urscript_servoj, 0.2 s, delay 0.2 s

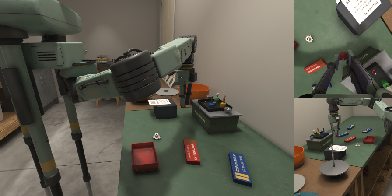R joints 58 104 -75 112 -72 98 -78, 660 7 128, 1 -1 -100, 70 72 0, 20. Torso joints 617. Base. Camera 431 -610 382, 9 93 -35, 99 -10 -2
servoj([1.0081, 1.8211, -1.3101, 1.9619, -1.2499, 1.7067, -1.3610])
rq_move(213)
set_torso([0.617])
set_base([0.000, 0.000, 0.0000])

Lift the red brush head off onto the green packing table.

servoj([1.1412, 1.7263, -1.3977, 2.2034, -1.3440, 1.6192, -1.2878])
rq_move(255)
